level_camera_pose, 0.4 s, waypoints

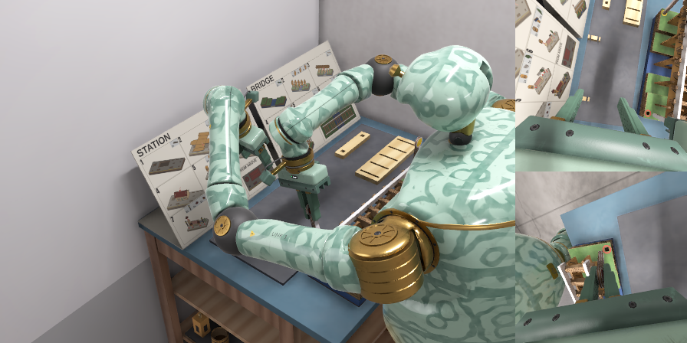R 79 856 1010, 21 96 -19, -70 28 66, 11. L -43 802 1158, 29 91 31, 73 0 -68, 62. Base. Camera 1037, -3 59 81, 100 5 0
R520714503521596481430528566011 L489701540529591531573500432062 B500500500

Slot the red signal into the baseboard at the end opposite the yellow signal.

R520715503520596481430528566008
